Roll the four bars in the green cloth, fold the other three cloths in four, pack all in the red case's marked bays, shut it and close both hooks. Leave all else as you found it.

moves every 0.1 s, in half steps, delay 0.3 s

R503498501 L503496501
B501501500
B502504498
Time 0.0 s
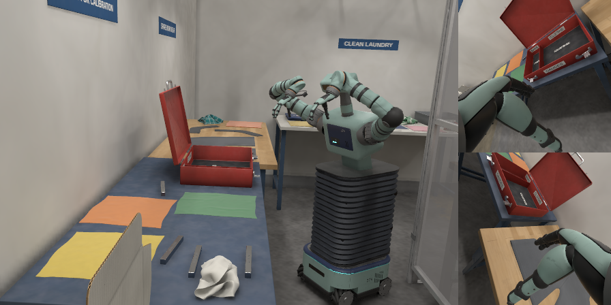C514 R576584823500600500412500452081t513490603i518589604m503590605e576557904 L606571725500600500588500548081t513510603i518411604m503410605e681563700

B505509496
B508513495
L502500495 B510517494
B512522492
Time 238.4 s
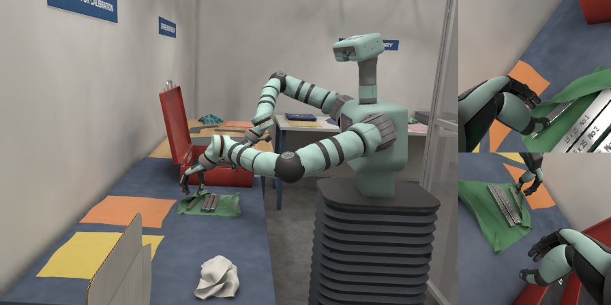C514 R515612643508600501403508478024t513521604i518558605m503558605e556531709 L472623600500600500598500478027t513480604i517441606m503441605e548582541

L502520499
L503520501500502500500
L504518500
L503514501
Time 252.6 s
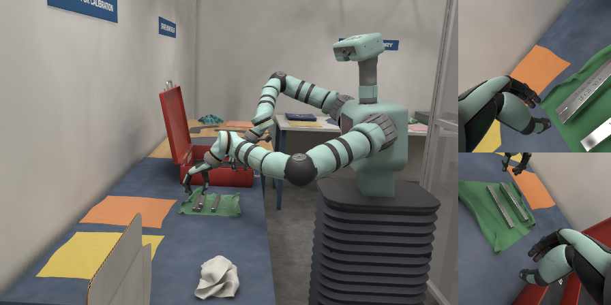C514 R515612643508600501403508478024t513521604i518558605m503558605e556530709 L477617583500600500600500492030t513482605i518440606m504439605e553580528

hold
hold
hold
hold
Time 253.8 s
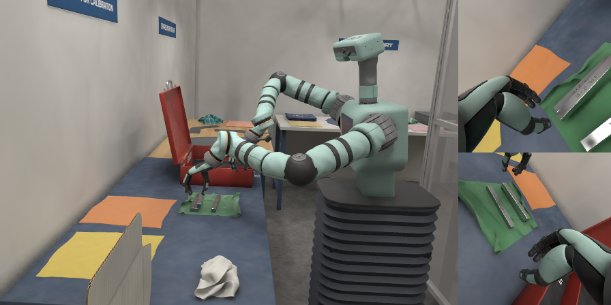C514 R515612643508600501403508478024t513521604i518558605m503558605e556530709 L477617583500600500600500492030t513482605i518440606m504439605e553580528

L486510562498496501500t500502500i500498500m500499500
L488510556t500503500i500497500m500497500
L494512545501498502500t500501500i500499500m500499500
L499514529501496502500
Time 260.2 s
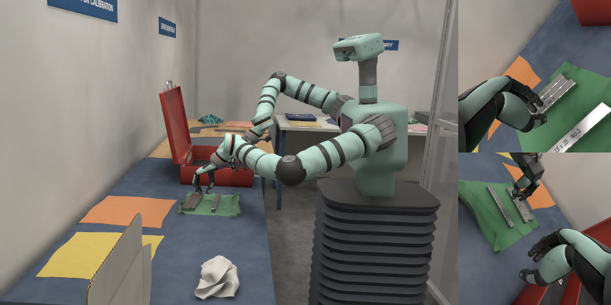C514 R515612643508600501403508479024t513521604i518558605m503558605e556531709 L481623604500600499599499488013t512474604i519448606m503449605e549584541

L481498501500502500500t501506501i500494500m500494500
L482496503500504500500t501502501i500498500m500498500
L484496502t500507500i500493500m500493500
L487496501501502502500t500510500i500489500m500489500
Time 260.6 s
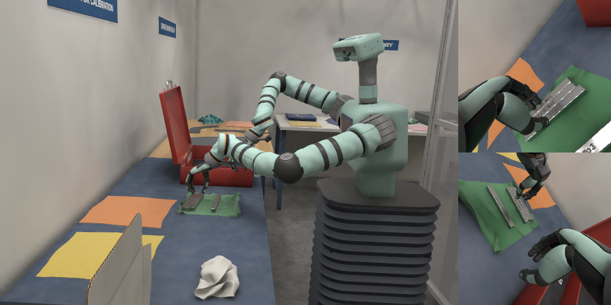C514 R515612643508600501403508479024t513521604i518558605m503558605e556530709 L476623604500600500599500487023t512479604i518443605m503443605e548583544

Lt500514500i500486500m500485500
hold
hold
hold
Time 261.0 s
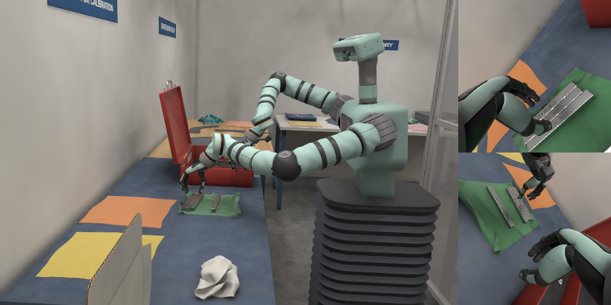C514 R515612643508600501403508479024t513521604i518558605m503558605e556530709 L472623605500600500599500484041t513487605i518433606m503434605e547582547

L502504499m501500500
L502512499m500501500
L503518501t500495500i500501500m500502500
L503522503t500499500m500501500
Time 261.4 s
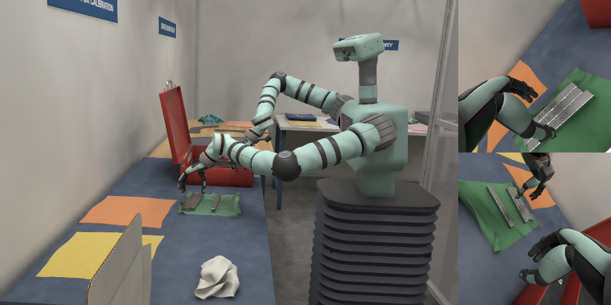C514 R515612643508600501403508479024t513521604i518558605m503558605e556530709 L472623605500600500599500484057t513496605i518426606m503425605e547582547

L503524501t500495500i500503500m500502500
L500522500t500492500i500506500m500504500
L501518502t500501500i500500499m500500499
L503514501i500498500m500499500
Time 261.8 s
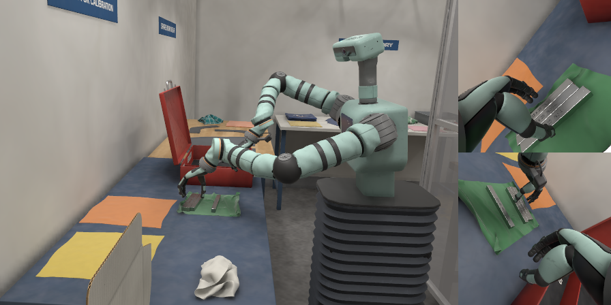C514 R515612643508600501403508479024t513521604i518558605m503558605e556530709 L472628605500600500599500484054t513494605i518427606m503426605e547584547

L503506501500502500500t500505500
hold
Lt500501500
hold
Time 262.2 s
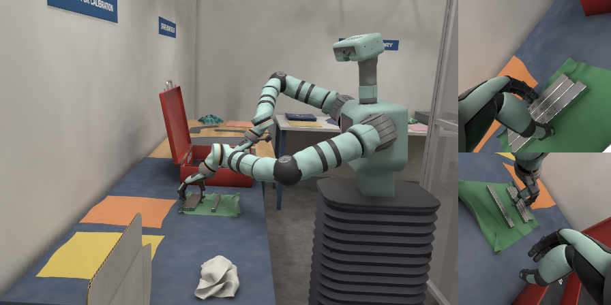C514 R515612643508600501403508479024t513521604i518558605m503558605e556530709 L472633605500600500599500484053t513493605i518428605m503427605e548587548

Lt500499500i500501500m500503500
Lt500497500i500503500m500505500
Lm500505500
Lt500497500i500503500m500505500
Lt500497500i500504500m500505500
Lt500497500i500504500m500505500
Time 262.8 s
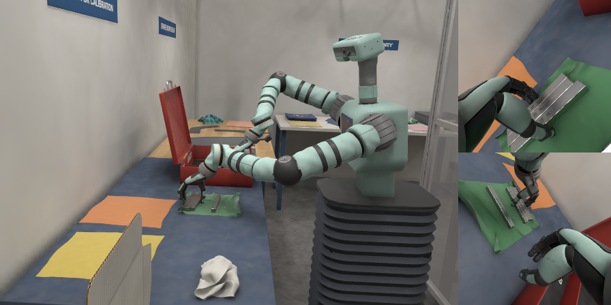C514 R515612643508600501403508479024t513521604i518558605m503558605e556530709 L472633605500600500599500484051t513493605i518428606m503430605e548587548

Li500504500m500505500
Lt500502500i500505500m500506500
Li500505500
Li500506499m500507499
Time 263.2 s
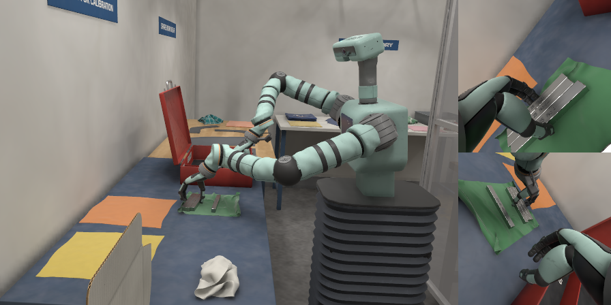C514 R515612643508600501403508479024t513521604i518558605m503558605e556530709 L472633605500600500599500484045t513491605i518433606m503434606e548587548

Li500507499m500507499
Lt500501499m500507499
Lt500501500i500505500m500506499
L504498499i500505500m500507499
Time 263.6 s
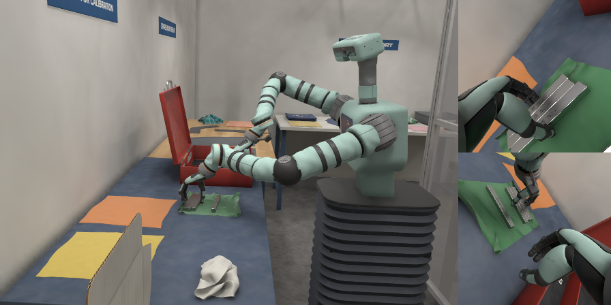C514 R515612643508600501403508479024t513521604i518558605m503558605e556530709 L472633605500600500599500484044t513494605i518437605m503438606e548587549

Lt500499500i500505500
Li500506500m500506499
Lt500499500i500506500m500507499
Li500507499
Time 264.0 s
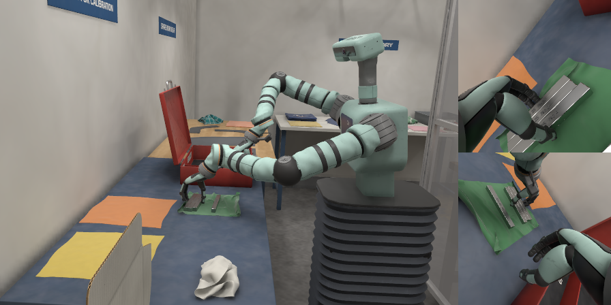C514 R515612643508600501403508479024t513521604i518558605m503558605e556530709 L472633605500600500599500484043t513498605i518441606m503442606e548587548

Li500508499m500507499
Li499508499m500501499
Lt500492501i499506499m501503499
Lt500479500i499513496m501507497
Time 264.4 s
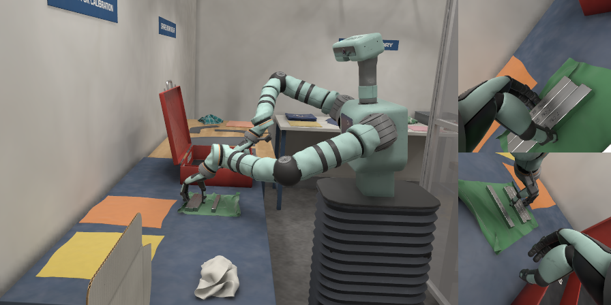C514 R515612643508600501403508479024t513521604i518558605m503558605e556530709 L472633605500600500599500484043t513500604i518444606m503445606e548587548

Lt501465496i499521491m501512495
Lt503457491i499526487m500514493
Lt503457492
hold
Lt503457491m501513494
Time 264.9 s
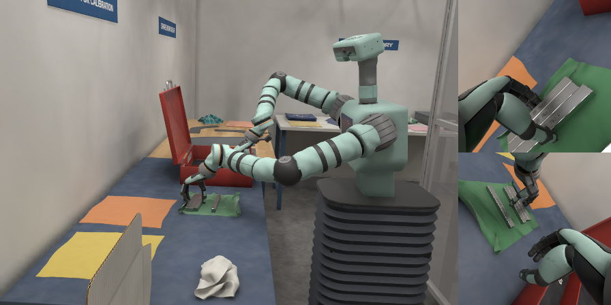C514 R515612643508600501403508479024t513521604i518558605m503558605e556530709 L472633605500600500599500484041t513500604i519446606m504446606e548587548

hold
hold
Li500526488m502514494
hold
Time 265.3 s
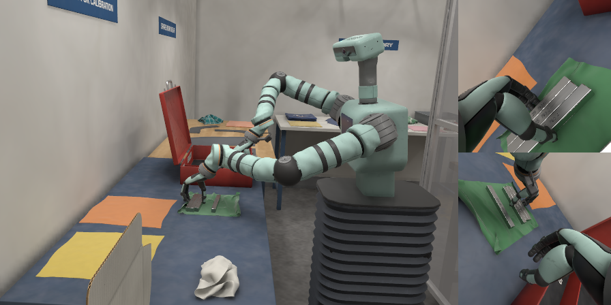C514 R515612643508600501403508479024t513521604i518558605m503558605e556530709 L472633605500600500599500484040t513499604i516446606m502447605e548587548

Lt502457491
L503496501i498527488m500515494
hold
Lt502456490
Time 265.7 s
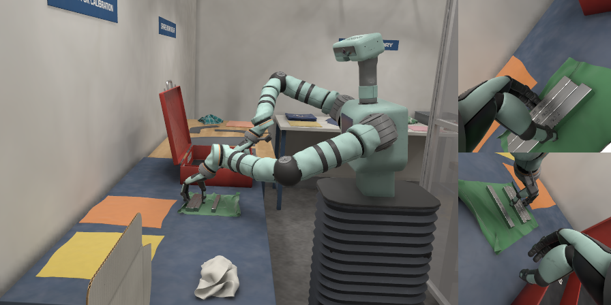C514 R515612643508600501403508479024t513521604i518558605m503558605e556530709 L472633605500600500599500484040t514499604i519446606m504447605e548587548

Li499528487
Lm501516493
hold
Lm500516493
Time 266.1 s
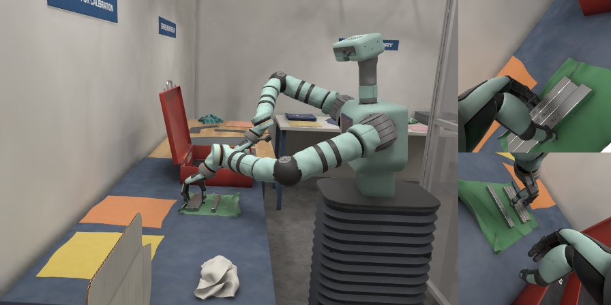C514 R515612643508600501403508479024t513521604i518558605m503558605e556531709 L472633605500600500599500484040t513499604i517446606m503447606e548587548

hold
hold
hold
hold
hold
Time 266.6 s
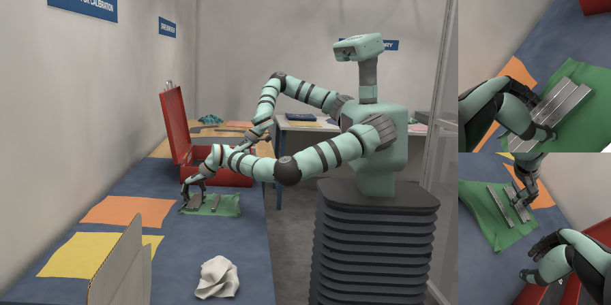C514 R515612643508600501403508479024t513521604i518558605m503558605e556531709 L472633605500600500599500484040t514499604i518446606m503447606e548587548

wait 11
L502494499
L502490499
L503486501
L504484500t502456490i499529487
L511482500499498498500
L517482500499498496500
L525484497499496492500i499530486m502517492
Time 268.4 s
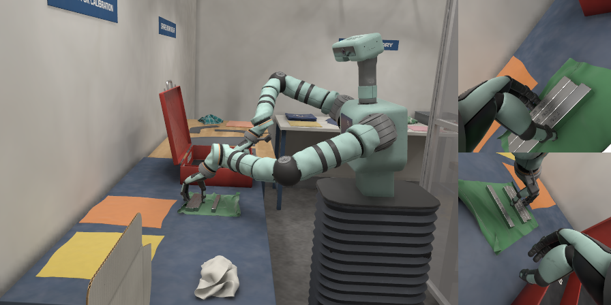C514 R515612643508600501403508479024t513521604i518558605m503558605e556531709 L472632605500600500599500484040t514498604i518445606m503447606e548587548

L530488494498494490500
L532488494497494488500
L533488496499496487500e496488495
L529488497500496489500
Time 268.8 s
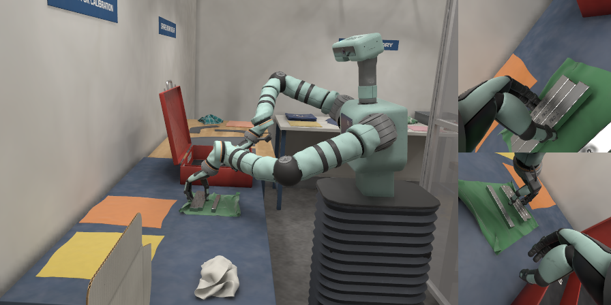C514 R515612643508600501403508479024t513521604i518558605m503558605e556530709 L475631604504600499599496486040t514498604i518445607m504447606e548586547

L525488497498496490500
hold
L506492500
Lt503456489
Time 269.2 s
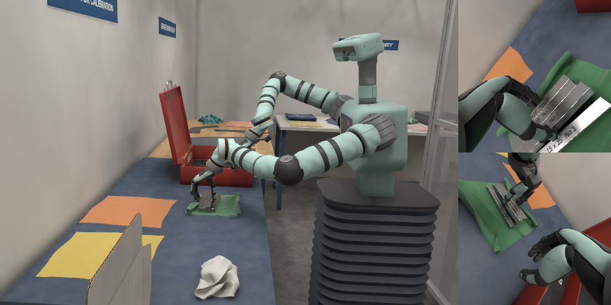C514 R515612643508600501403508479024t513521604i518558605m503558605e556530709 L482630603512599499599488490040t513498604i519446607m505447606e549585544

Lt503465487i499510497m499518494
Li499511497m500510499
Lt504476489i498514494m500508500
Lt502501502i502489505m499492505
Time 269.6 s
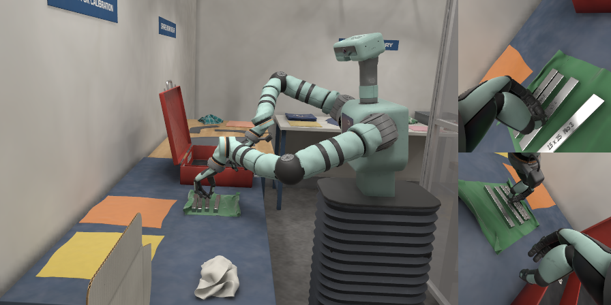C514 R515612643508600501403508478024t513521604i518558605m503558605e556530709 L483629603513599498599487490000t513473602i517468598m505462599e548584544

L503498501t502500502i502487505
Lt502498502
Lt501495501
L502496499
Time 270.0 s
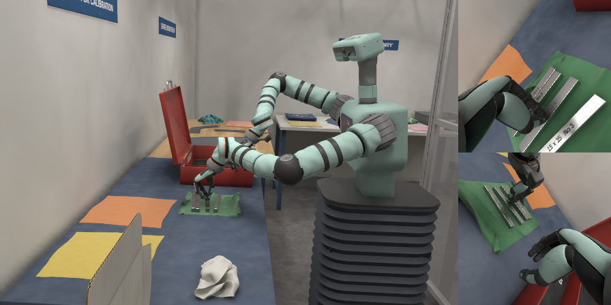C514 R515612643508600501403508479024t513521604i518558605m503558605e556530709 L483629603514599498599486490000t510473603i517467602m504463603e548584544

Lt501495500
L506494500501498502500t501501500i500494500m500494500
L511490500501498504500t501501500i499495500
L517486500500498506500t500504500i499493500m500493500
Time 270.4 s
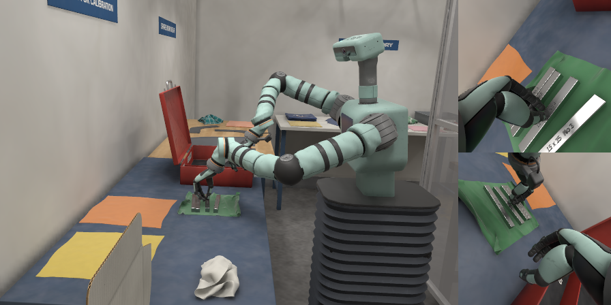C514 R515612643508600501403508479024t513521604i518558605m503558605e556530709 L483630603514599498599486490000t512469605i518458605m503458605e548585544

L519486499500498506500t500503500
L521490498501498508500t500505500i500495500m500495500
L525494499499496509500i500496500
L527498498499496509500t500505500i500495500m500495500
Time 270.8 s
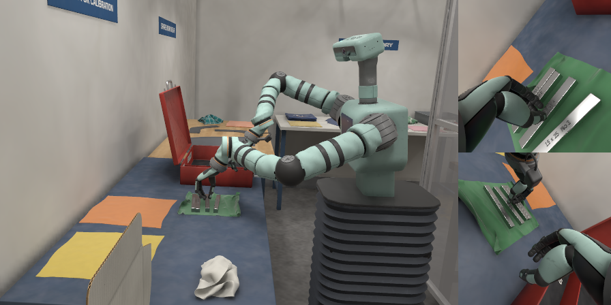C514 R515612643508600501403508479024t513521604i518558605m503558605e556530709 L485628603510599499599490492006t512470605i517452605m503451605e549585542

L530498499501496508500
L528498500501496508500t500504500i500496500m500496500
L523500497
L514502499499500503500
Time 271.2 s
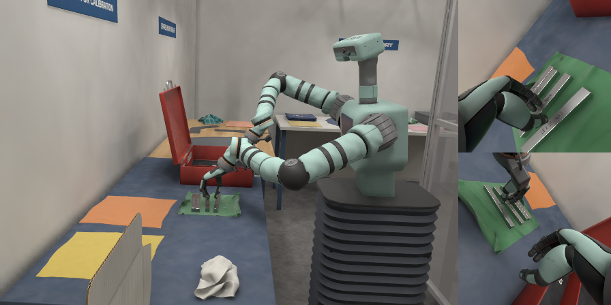C514 R515612643508600501403508479024t513521604i518558605m503558605e556530709 L490627603503600500600497494016t512475605i517446605m503446605e551586538

L508506499
L504510500
L503514501
L503514501500498500500
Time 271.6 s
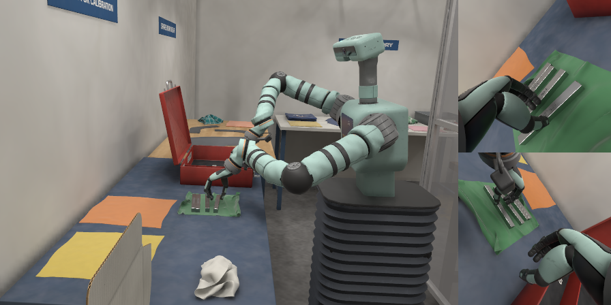C514 R515612643508600501403508479024t513521604i518558605m503558605e556530709 L493628602500600500600500496022t512478604i517443605m503443605e553588536

L503512501
L504508499
hold
Lm500498501
